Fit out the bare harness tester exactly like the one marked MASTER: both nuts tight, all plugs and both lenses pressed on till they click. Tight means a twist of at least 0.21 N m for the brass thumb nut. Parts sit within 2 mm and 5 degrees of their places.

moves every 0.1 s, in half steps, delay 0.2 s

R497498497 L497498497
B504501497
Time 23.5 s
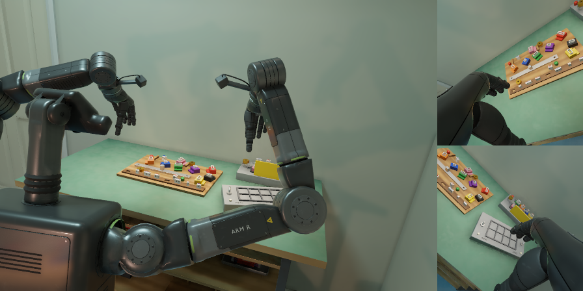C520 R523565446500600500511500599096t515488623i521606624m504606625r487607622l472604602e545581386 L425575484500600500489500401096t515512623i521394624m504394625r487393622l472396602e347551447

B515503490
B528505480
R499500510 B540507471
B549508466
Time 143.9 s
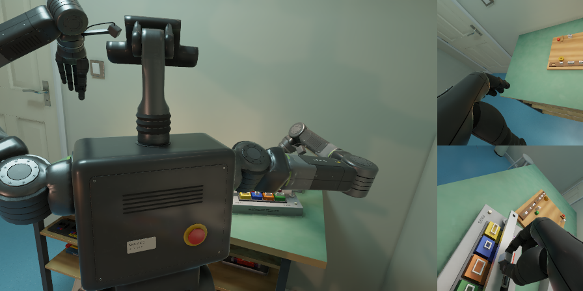C520 R550623503495600501400495501003t515534624i516560625m506545562r490543556l478542551e596580432 L403543456500600500540500408096t515512623i521394624m504394625r487393622l472396602e352535403

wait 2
R499498497
R499502497
R499506497
R498506499
R498502499
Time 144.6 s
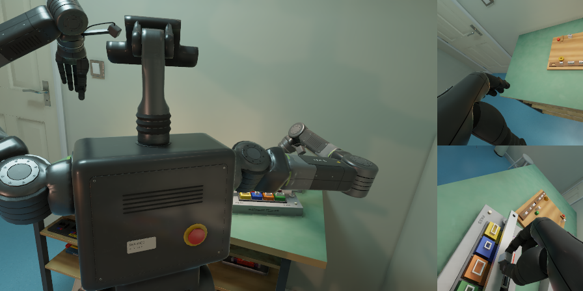C520 R549623503495600501400495501003t515534624i516560625m506545562r490543556l478542551e596580432 L403543456500600500540500408096t515512623i521394624m504394625r487393622l472396602e352535403

hold
hold
R498502499
R498510499
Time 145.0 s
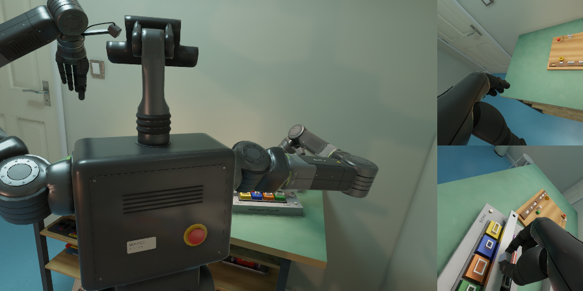C520 R549624503495600501400495501003t515534624i516560625m506545562r490543556l478542551e596580432 L403543456500600500540500408096t515512623i521394624m504394625r487393622l472396602e352535403

R498514499
R498514499
R499512497
R499510497
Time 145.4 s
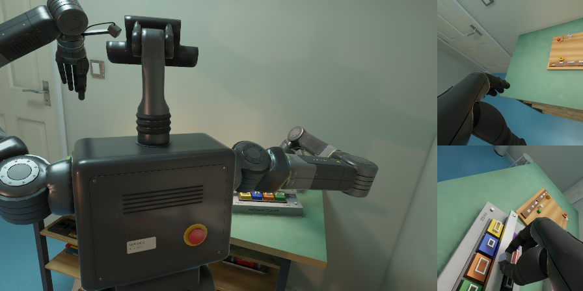C520 R549627503495600501400495501003t515534624i516560625m506545562r490543556l478542551e596579432 L403543456500600500540500408096t515512623i521394624m504394625r487393622l472396602e352535403

R498508499
R498508499t501511497i502490497
Rt500504499i500497499
Rt500499500i500501500
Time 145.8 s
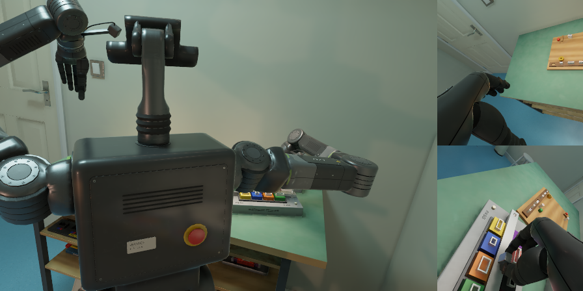C520 R549629503495600501400495501003t515534624i516560625m506545562r490543556l478542551e596579432 L403543456500600500540500408096t515512623i521394624m504394625r487393622l472396602e352535403

Rt500499500i500501500
Rt500498500i500502500
Rt500498500i500502500
Rt500497500i499503500
Rt500497500i499501500m500500501r500499501l500500501
Ri499501500m500499505r500498504l500498504
Ri500501500m500497506l501497504
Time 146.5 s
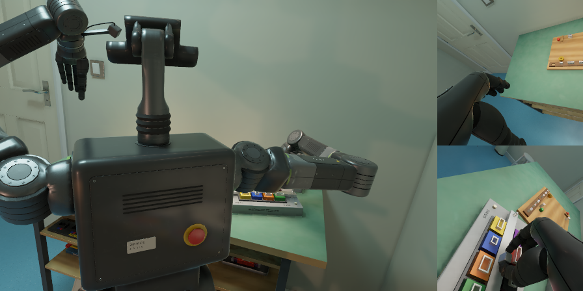C520 R549630503495600501400495501008t515531624i515563625m506545562r490543556l478542551e596579432 L403543456500600500540500408096t515512623i521394624m504394625r487393622l472396602e352535403

Rm500499507r500498506l500499504
Rm500500504r500500504l500500502
Rm500500503r500500504l500500502
Rm500500502r500500503
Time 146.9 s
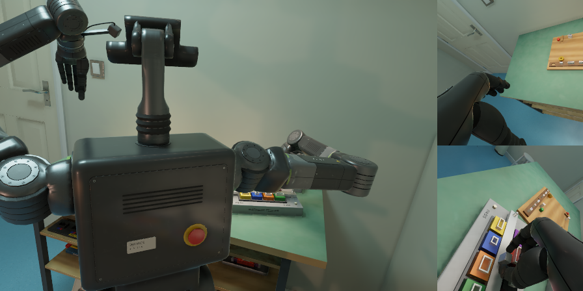C520 R549630503495600501400495501010t515529624i515565625m506542568r490541560l478539555e596579432 L403543456500600500540500408096t515512623i521394624m504394625r487393622l472396602e352535403

Rm500500502l501500502
Rm500500502r500500502
R498484499m500500502r500500502l500500502
R498458499m500500502l500500502
R486432510500510500500m500501502
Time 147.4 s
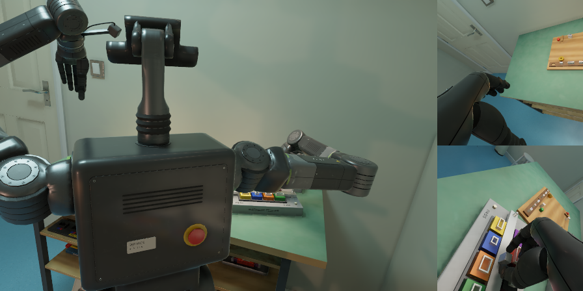C520 R549630503495600501400495501010t515529624i515565625m506543571r490541565l479540557e596579432 L403543456500600500540500408096t515512623i521394624m504394625r487393622l472396602e352535403

R463418532500528500500
R443440554500544500500
R427488568500550500500
R436530560500544500500
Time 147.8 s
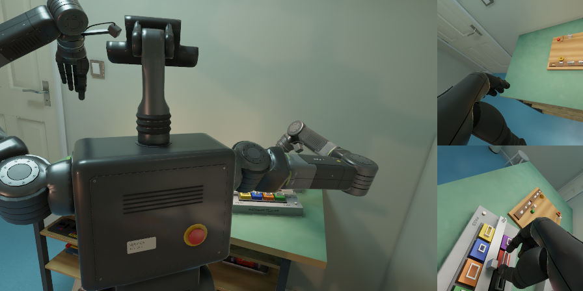C520 R547619506495600502401495509011t515529624i515565625m507543574r490541566l478540559e596578434 L403543456500600500540500408096t515512623i521394624m504394625r487393622l472396602e352535403

R459550537502530501500
R482544515502518501500
R495526502
hold
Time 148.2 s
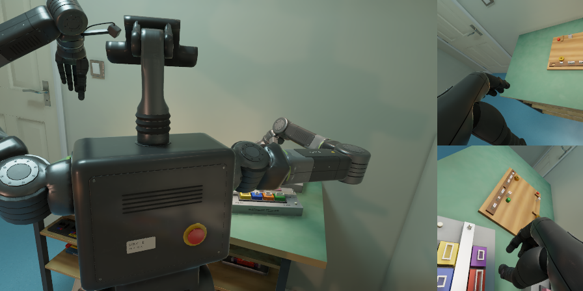C520 R535621517496600503407495537011t515529624i515565625m507543574r490541566l478540559e594574440 L403543456500600500540500408096t515512623i521394624m504394625r487393622l472396602e352535403

hold
hold
hold
Rt500495501i500506501m499500504
